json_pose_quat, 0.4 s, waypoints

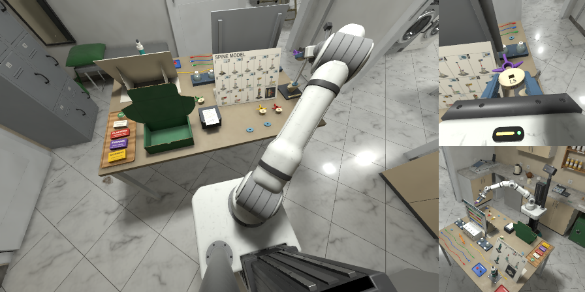R 705 -494 281, 80 -3 -60, -4 -100 -1, 49. Base. Head -13 59. Camera -10 135 717, 50 -11 -86, -22 -98 0
{"arm": {"position": [0.705, -0.494, 0.281], "rotation": [0.006, 0.894, -0.021, 0.447], "gripper": 0.049}, "base": [0.000, 0.000, 0.000], "head": [-0.224, 1.033]}

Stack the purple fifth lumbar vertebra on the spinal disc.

{"arm": {"position": [0.739, -0.563, 0.327], "rotation": [0.029, 0.891, -0.064, 0.449], "gripper": 0.039}}
